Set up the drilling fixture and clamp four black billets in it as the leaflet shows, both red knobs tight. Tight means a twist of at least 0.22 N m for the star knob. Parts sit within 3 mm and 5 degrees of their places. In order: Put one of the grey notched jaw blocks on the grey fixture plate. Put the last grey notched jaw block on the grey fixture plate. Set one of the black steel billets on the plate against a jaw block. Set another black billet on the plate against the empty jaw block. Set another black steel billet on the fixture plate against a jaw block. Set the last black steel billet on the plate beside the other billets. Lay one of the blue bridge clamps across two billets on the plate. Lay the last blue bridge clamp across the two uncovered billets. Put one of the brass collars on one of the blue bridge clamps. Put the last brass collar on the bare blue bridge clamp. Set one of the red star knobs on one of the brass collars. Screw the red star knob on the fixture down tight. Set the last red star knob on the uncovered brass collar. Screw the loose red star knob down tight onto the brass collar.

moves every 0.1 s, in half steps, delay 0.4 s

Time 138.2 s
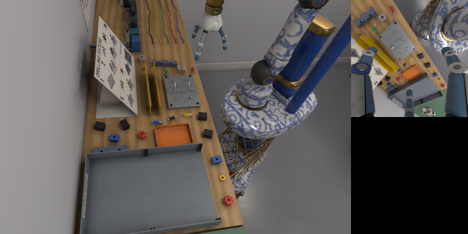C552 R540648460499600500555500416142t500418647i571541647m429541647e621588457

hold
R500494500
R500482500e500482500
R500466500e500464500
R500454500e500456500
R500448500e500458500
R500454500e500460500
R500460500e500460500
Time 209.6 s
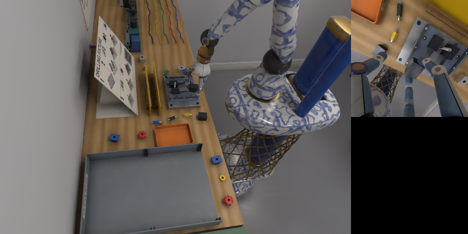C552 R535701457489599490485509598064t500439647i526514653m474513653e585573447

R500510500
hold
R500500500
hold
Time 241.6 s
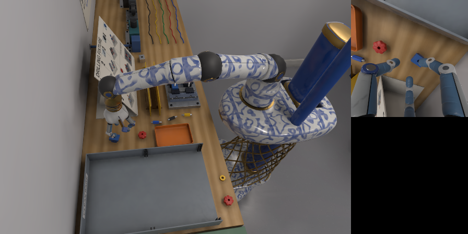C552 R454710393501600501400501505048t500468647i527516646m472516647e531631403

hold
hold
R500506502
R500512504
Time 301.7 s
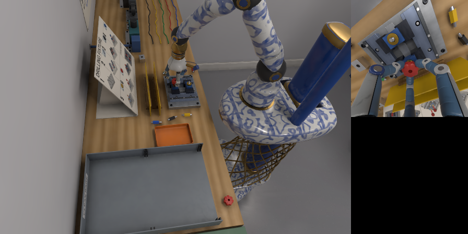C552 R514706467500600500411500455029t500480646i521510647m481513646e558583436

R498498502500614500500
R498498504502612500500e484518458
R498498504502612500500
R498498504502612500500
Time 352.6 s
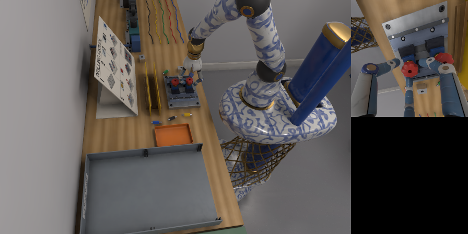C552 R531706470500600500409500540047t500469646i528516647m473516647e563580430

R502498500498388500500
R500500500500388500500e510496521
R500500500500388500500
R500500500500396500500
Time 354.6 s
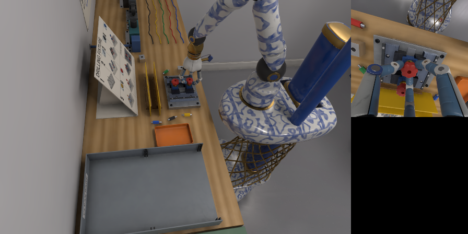C552 R531706470500600500476500403029t500478645i519511645m480512646e568577442

R502496500500610500500i474487484m526483483
R502498500500608500500e485510466
R502496500500608500500
R500496500500610498500
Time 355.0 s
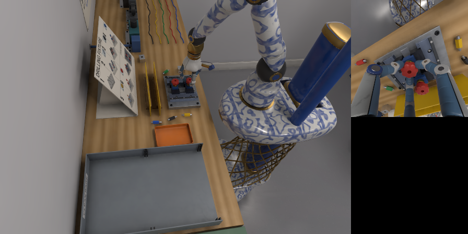C552 R531706470500600500413500451029t500478645i519510645m480512646e566578437

R500498502500610500500
R502496502500608500500
R502496500500608500500e480520458
R502496500500608498500
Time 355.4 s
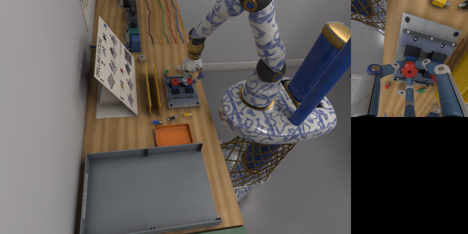C552 R531707470500600500405500532029t500478645i519511645m480512646e562580430

R502496500500610498500
R502496500500610500500i473488484m525482483
R502496500500608500500e480530458
R502496500500608500500
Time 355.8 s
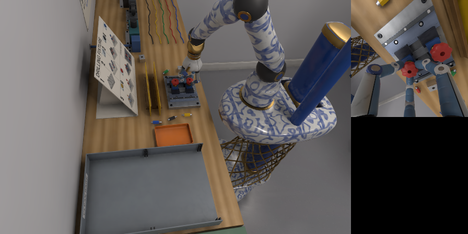C552 R531707470500600500459500591029t500478645i520510645m481512646e558585421

R500496500500610500500
R502496500500608500500
R500496500500608498500e480540462
R500496500500608498500
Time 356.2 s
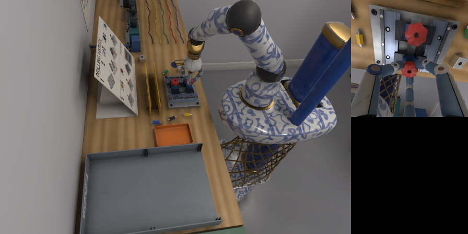C552 R531707470500600500540500591029t500478645i519511645m480512646e553591412

R500496498500608500500
R500496498500610500500e483538472
R500496498500610500500
R500496500500610500500
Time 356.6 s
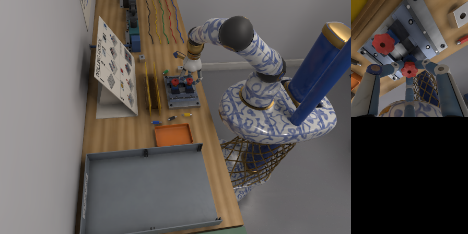C552 R531707470501600500595499532029t500478645i519511645m480512646e549599405

R500496500500600500500e488534481
R498496500500562500500
R498496498500522502500m525481483
hold
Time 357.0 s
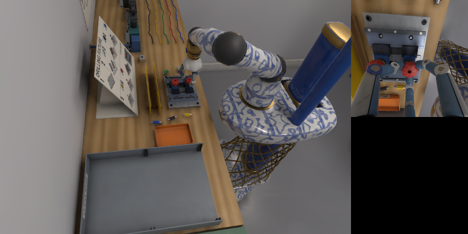C552 R532707470500600500592500460029t500478645i519511645m480512646e546605400

R498496500
Rt500515493i479491489m520486488
Rt500505498i493497497m507495497
Rt500499500i501500500m499500500
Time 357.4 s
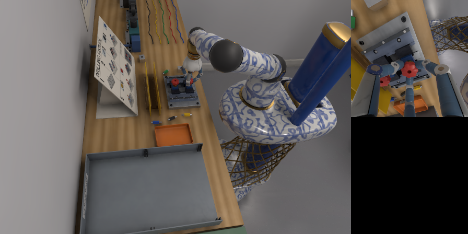C552 R532707470500600500570500429029t500478645i519511645m480511646e545610397

Rt500499500i501500500m499500500
Rt500498500i501501500m499500500
Rt500498500m498501500
Rt500495500i504502500m495503500
Rt500495501i505503500m495503500
Rt500496501
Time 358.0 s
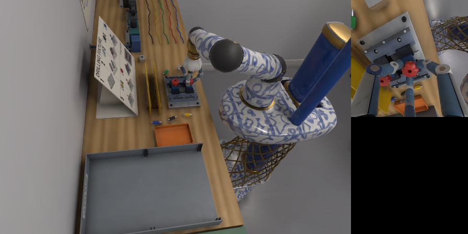C552 R531706470500600500570500429034t500476645i522512646m479512646e545610398

Rt500497501m498501500
R500500500500492498500
R500500500500452500500
R502500500500410500500e510472515
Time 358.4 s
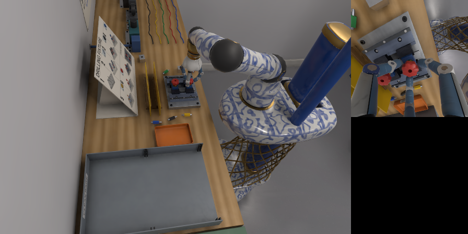C552 R531706470500600500571500429044t500470646i526515646m474515647e545610398

R502498500500392500500
R500498500500388500500
R500498500500388500500e515464526
R500500500500388500500
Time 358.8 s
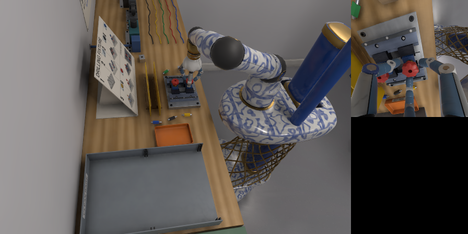C552 R531707470500600500591500458047t500469646i527516646m473515647e546607399

R500500500500388500500
R500498500500388502500e521464532
R500498500500388502500
R500500500500388500500
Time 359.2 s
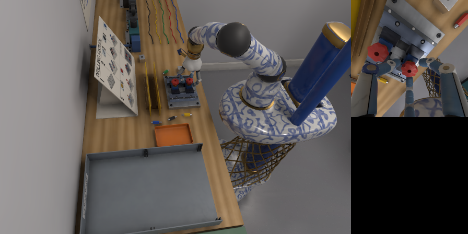C552 R531707470500600500591500541047t500469646i527516646m473515647e549598405

R502500502500388500500
R502498502500390500500
R500498500500388500500e520474536
R500500500500388500500
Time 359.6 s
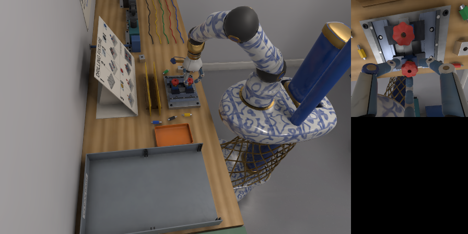C552 R531707470500600500528500596047t500469646i527516646m473515647e554590413

R500500500500388500500
R500500500500388500500
R500500500500388500500
R500498500500388500500e517486532
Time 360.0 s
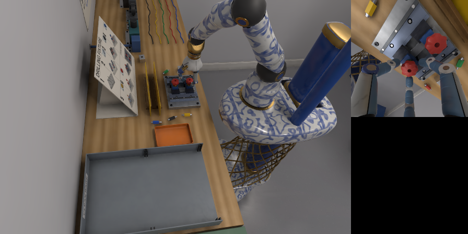C552 R531707470500600500446500584047t500469646i527516646m473515647e559584422

R500498500500388500500
R500500500500388500500
R502500500498390500500
R502500500498388500500
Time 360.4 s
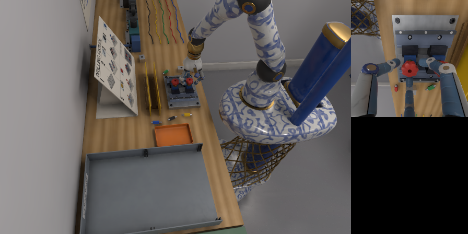C552 R531706470500600500401500514047t500469646i527516646m473515647e563580431

R500500500500388500500
R500500500500388500500e510496519
R500498500500388500500
R500498500500396500500
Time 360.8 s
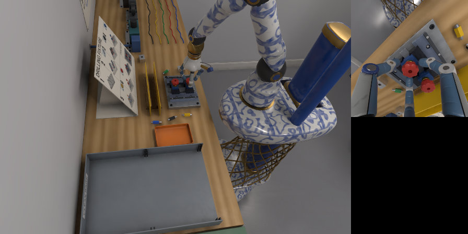C552 R531706470500600500425500434047t500469646i527516646m473515647e566577439

R500500502500436500500
R500500500500478500500
hold
hold
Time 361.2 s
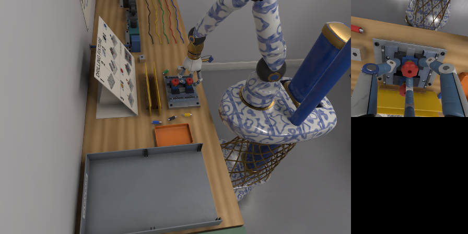C552 R531706470500600500498500400047t500469646i527516646m473515647e569577443

Rt500503500i498499500m502499500
Rt500508500i493496500m507496500
Rt500512500i490495500m510494500
Rt500510500i490495500m509495500
Rt500504498i494497498m507496497
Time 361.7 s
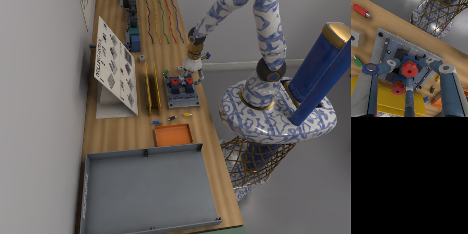C552 R531706470500600500508500400047t500469646i527516646m473515647e569576444

Rt500511494i486492492m516490491
R500502500500508500500t500516491i481489487m522487486
R500500502500546500500t500514493i483491490m519489489
R502498500500586500500m519488489
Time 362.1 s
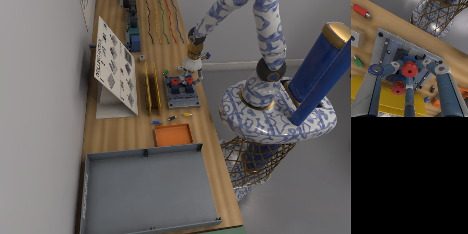C552 R531706470500600500508500400031t500477648i520512647m478513648e569576444

R502498500500604500500t500514493i481490490m520487488e489504473
R500498500500608500500t500516492i479488488m522485486
R500498500500608500500t500518491i476487486m525484484
R500498502500608500500t500520490i475487484m526483483
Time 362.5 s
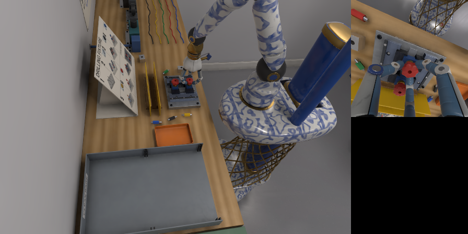C552 R531707470500600500484500401029t500478646i520511645m480513646e568577442

R500498502500608498500
R500498502500608500500m525483483e483510466
R500498502500608500500
R500496502500608500500
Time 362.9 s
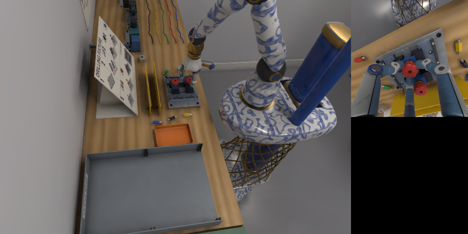C552 R531707470500600500417499445029t500479645i520511645m480512646e565578436

R500496502502608500500
R500498502502608500500
R500496502500608500500e478522457
R500496504500608500500
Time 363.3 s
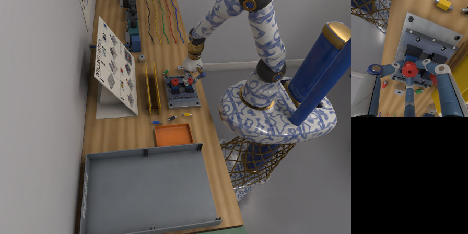C552 R531707470500600500403500524029t500478645i520511645m481512646e562581429

R500498504500608500500
R500496502500608500500
R500496502500608500500i474489485m524483484e480532458
R500496502500608500500
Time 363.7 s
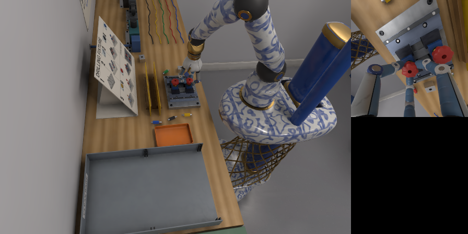C552 R531707470500600500452500588029t500478646i520510645m481512646e557585420

R500496502500608498500
R500496502500608498500t500518491i477490487m522484486
R500496502502608500500t500519490i476490486m523483485e482538462
R500496502500608500500t500520489i474489485m524482483
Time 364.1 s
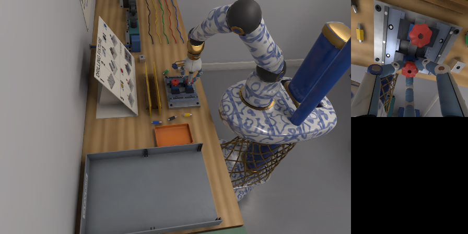C552 R531707470500600500531500595029t500478646i520510645m480512646e553592412

R500496502500610500500i473490485m523480483
R502496502500604500500i472494485m521476483e485538472
R502496500500564500500i471499486m519472483
R502496500500524498500t500519491i470502486m519471483
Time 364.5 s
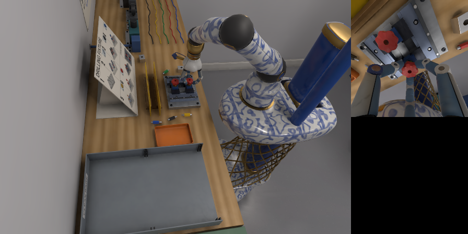C552 R531707470500600500591500542029t500478646i521509645m481514646e549599405

Ri469503486m519470483
Ri469504486m519470482
Rt500514493i475501489m518478486
Rt500505498i492499497m506493497
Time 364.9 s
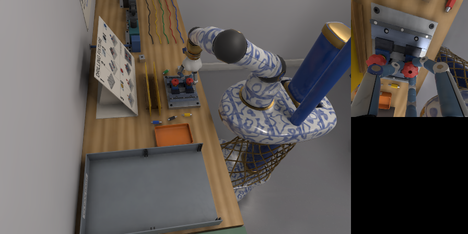C552 R531707470500600500599500485029t500479645i522503644m483517645e546605401

Rt500499500i501500500m501502500
Rt500499500m500502500
Rt500499500i501502500m499501500
Rt500499500i501502500m498501500
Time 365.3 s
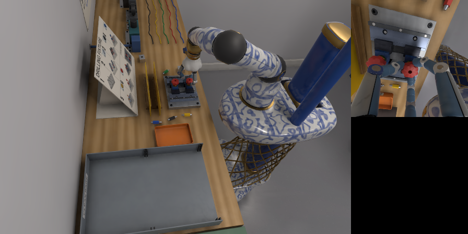C552 R531707470500600500599500484029t500479645i522503645m482515646e546605401

Rt500495500i504505500m495501500
Rt500493500i503508501m494500500
Ri502509501m495499500
Rt500497501m496498500
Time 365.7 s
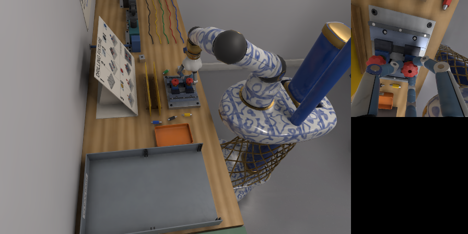C552 R531707470500600500599500484034t500476646i525504645m481518646e546605401

Ri500504501
R500496500
R500492500
R500484500i500501500
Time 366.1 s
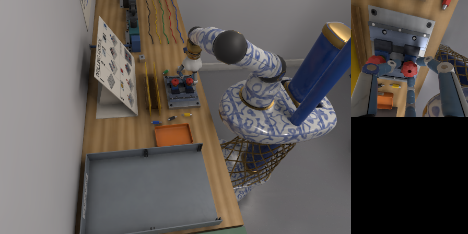C552 R531707470500600500599500483044t500470646i527511646m475518646e547605401

R500474500
R500460500500498500500
R500446500
R500438500500496500500
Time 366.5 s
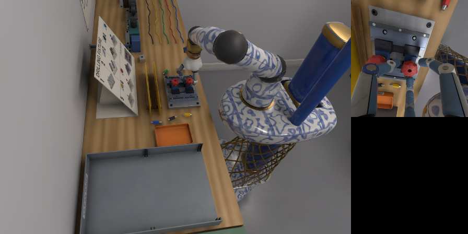C552 R531705470500600500599500483046t500469646i527515647m473516646e547604400

R502436500500494500500
R500442500500492500500
R500452500500492498500
R500464500500494498500
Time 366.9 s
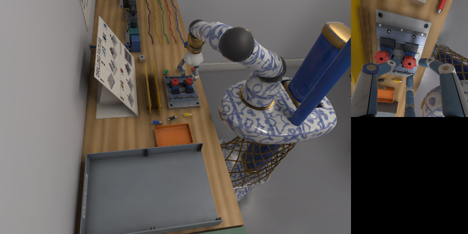C552 R531695470500600500599500484047t500469646i527516647m473516646e553599399

R500478502498494500500e502498498
R500490500498496500500e498500500
hold
R500498500
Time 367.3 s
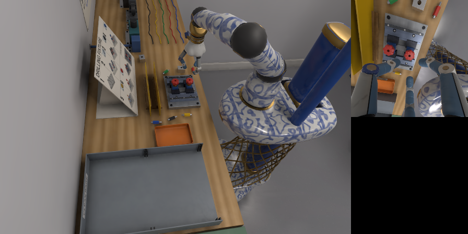C552 R531684470500600501599500490047t500469646i527516647m473516646e558595397

hold
hold
hold
hold
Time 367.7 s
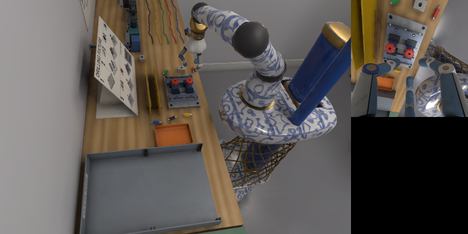C552 R531682470500600500600500492047t500469646i527516647m473516646e558595397

hold
hold
hold
hold
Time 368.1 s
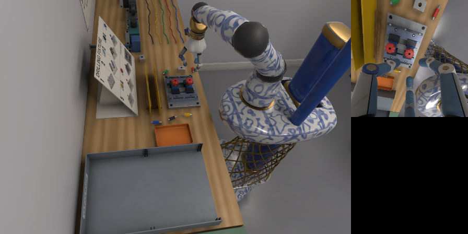C552 R531681470500600500600500492047t500469646i527516647m473516646e558595398

hold
hold
hold
hold
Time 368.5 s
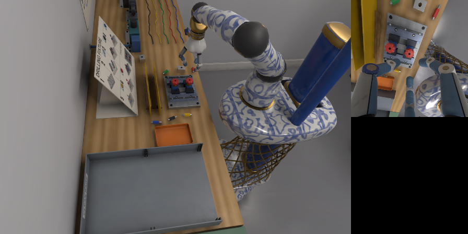C552 R531681470500600500600500492047t500469646i527516647m473516646e558595398

done
